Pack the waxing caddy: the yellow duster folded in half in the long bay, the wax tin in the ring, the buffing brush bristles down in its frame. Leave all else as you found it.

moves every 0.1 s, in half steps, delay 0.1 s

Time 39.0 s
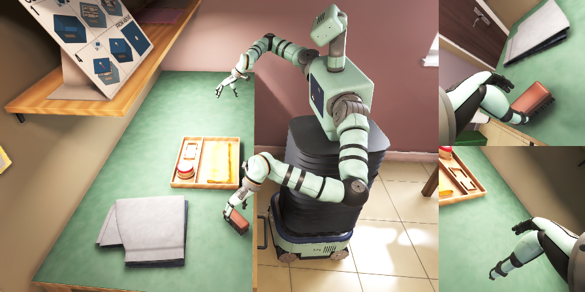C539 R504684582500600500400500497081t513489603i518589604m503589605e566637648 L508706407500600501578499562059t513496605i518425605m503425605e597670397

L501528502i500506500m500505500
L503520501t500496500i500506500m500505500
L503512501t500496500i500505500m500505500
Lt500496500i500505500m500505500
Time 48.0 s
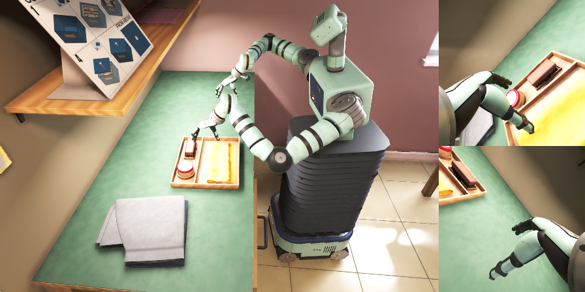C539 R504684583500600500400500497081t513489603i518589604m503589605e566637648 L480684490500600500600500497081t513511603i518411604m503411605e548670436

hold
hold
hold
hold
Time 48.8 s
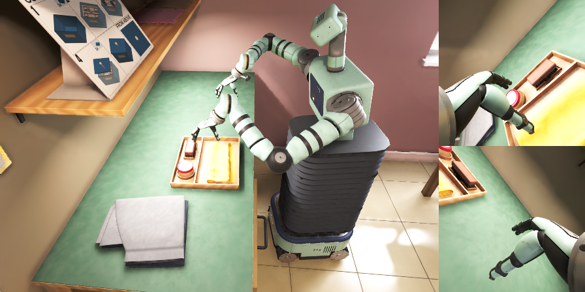C539 R504684583500600500400500497081t513489603i518589604m503589605e566637648 L480684490500600500600500497081t513511603i518411604m503411605e548670436

done
